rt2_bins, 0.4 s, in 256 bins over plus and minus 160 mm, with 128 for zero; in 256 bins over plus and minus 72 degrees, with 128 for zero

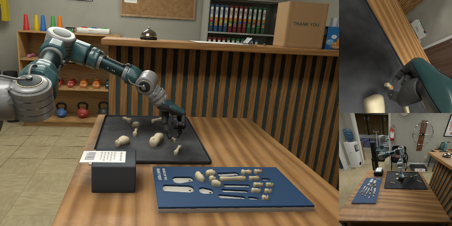R 349 -583 31, -20 -7 -98, 31 -95 0, 8, tips 15 30 125, 15 64 125, 6 44 74, -10 40 66, -21 39 59. Base. Camera -770 -388 413, 96 -15 -26, -14 -99 6

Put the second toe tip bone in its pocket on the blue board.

0 128 127 122 128 128 128 255 128 135 128 128 122 128 128 128 128 128 128 128 128 128 128 128 128 128
